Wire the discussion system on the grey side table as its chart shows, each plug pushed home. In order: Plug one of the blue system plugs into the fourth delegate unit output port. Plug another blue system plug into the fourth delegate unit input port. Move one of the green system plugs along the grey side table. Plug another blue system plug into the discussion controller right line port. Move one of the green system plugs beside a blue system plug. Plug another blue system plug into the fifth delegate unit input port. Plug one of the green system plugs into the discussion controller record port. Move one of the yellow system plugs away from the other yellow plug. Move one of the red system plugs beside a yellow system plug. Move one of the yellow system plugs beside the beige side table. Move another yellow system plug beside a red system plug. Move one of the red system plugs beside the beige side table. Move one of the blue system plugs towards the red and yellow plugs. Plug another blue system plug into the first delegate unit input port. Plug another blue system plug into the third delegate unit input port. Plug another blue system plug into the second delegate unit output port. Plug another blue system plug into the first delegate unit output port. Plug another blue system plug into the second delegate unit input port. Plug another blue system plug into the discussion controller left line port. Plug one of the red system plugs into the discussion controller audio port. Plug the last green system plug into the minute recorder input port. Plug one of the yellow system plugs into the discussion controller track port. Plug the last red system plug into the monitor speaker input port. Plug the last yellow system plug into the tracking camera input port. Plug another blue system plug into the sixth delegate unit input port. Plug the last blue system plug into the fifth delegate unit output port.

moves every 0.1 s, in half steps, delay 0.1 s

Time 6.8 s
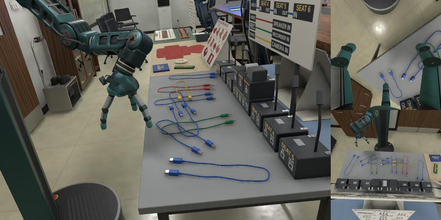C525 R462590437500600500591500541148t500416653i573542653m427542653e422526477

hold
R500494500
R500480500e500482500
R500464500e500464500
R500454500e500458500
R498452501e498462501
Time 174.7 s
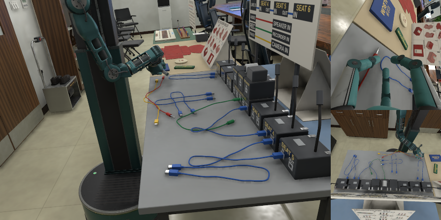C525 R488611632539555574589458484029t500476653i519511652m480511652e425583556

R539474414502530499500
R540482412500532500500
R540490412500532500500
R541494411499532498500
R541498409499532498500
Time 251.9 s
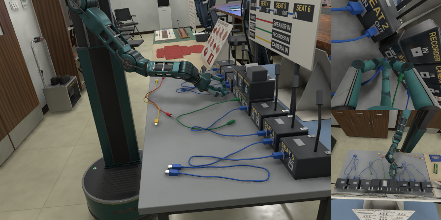C525 R562616541588547503526456414004t500485651i500500645m487508652e454570547

R509498500t499519489m521480482
R509500500t499519489i501500500m521480482
R510498502t499519489m521480482
R509500500t499519489i501500501m521480482
R507502501t499520488i500499500m521480481
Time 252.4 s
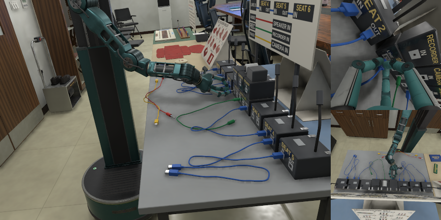C525 R565615541591541503523454414004t500485651i501500645m487508652e456569547

R507500501t499520488i500499500m522480481
R509498500t499520488i499499499m522480481
R512498501t499521487i499499499m523479480
R514498502t499524486i496497497m526477477
R518498500t499526483i493495494m529476473
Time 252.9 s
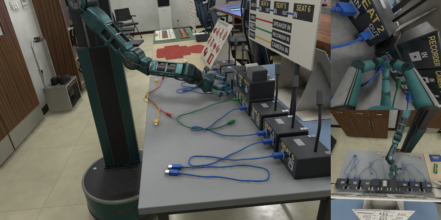C525 R566616541591542503523455414004t500485651i501500645m487508651e458567546

R518498500t499529481i490493492m531475469
R520498499500500500500t499527482i490494493m530475471
R521498498500500504500t499527483m530475472
R522498500t499527483i491494494m530475472
R513502500500502491500t499527483m530475472
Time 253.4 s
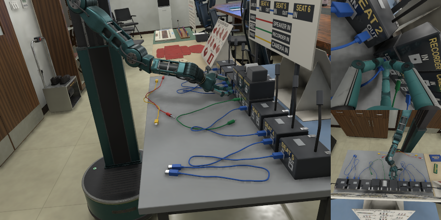C525 R569615541590543503524455414003t500485651i500500645m487507651e462564545

R513502500500502487500t500526484i483490484m532482474
R515500499500500496500
R512498501499500503500
R503498501499500503500
R497498499
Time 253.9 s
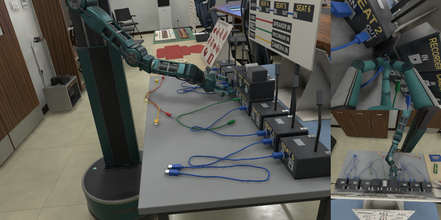C525 R569615541591541503523455414003t500485651i500500645m487507651e461565546

hold
Rt500524485i485491486m530482476
Rt500519490i491495493m524486484
Rt500520489i491495492m525485482
Rt500511495i495497496m515491492
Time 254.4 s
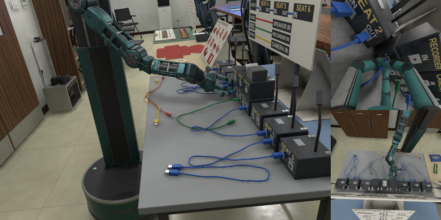C525 R568615541591541503523454414004t500485651i500500645m487508651e460566546

Rt500501499i499500499m502499499
Rt500499500i501500501m499500500
Rt500499499i502501500
Rt500499499i503502500m499500499
Ri503501500
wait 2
